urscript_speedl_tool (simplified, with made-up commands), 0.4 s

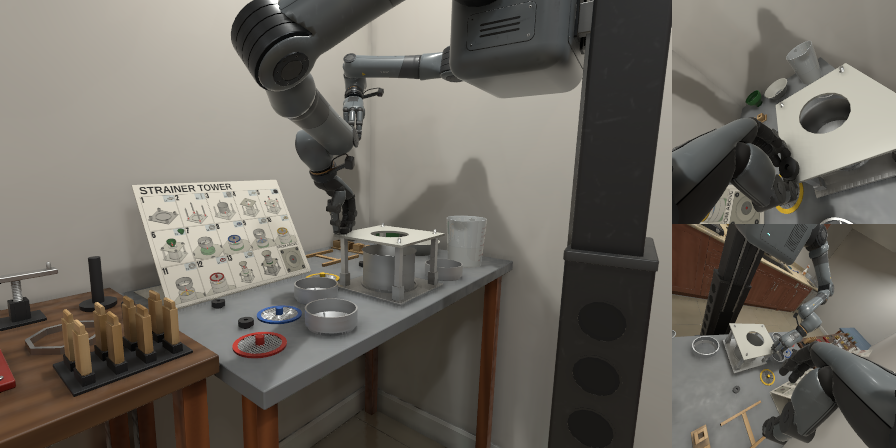R 69 -93 1299, 0 100 0, -15 0 -99, 63, tips 17 7 124, 27 86 125, 6 86 125, -13 40 67. L 14 153 951, -1 100 -4, -48 -4 -88, 32, tips 15 -24 123, 26 -73 125, 6 -71 124, -13 -42 57. Base. Camera 312, 0 15 99, 100 0 0

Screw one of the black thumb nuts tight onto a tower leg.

right: speedl(in_tool([0.000, 0.000, 0.000, 0.00, 0.00, 0.00]), a=5)
right: rq_move(88)
right: set_thumb([0.000, 0.000, 0.000])
right: set_index([0.000, 0.000, 0.000])
right: set_middle([0.000, 0.000, 0.000])
right: set_ring([0.000, 0.000, 0.000])
left: speedl(in_tool([0.000, -0.007, -0.001, 0.01, 0.02, -1.74]), a=5)
left: rq_move(164)
left: set_thumb([0.001, 0.004, 0.000])
left: set_index([0.000, 0.000, 0.000])
left: set_middle([0.000, -0.003, 0.000])
left: set_ring([0.000, 0.005, 0.016])
set_base([0.000, 0.000, 0.000])
